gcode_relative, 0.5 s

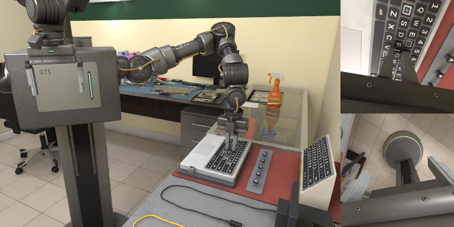R 317 1 1139, 0 0 -100, 0 -100 0, 110. L 262 585 855, 0 0 -100, 68 74 0, 14. Base. Camera 1048 125 1304, -91 25 -33, 26 96 -1

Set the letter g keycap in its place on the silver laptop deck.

T2 G91 G1 X0.0 Y-2.2 Z-4.3 A0.0 B0.0 C0.0 S0.0
